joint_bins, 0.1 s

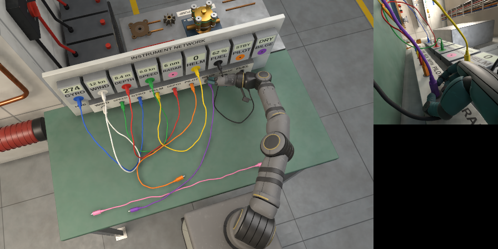R joints 44 86 51 40 32 75 -136, 642 -59 70, 55 55 -63, -4 77 64, 9, tips 15 24 91, 14 56 91, 6 36 60. Torso joints 579. Base. Camera 67 196 1181, 35 -10 -93, -29 -96 -1

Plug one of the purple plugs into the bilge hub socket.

128 128 128 127 128 129 129 56 128 127 127 128 127 128 128 128 128 128 128 128 128
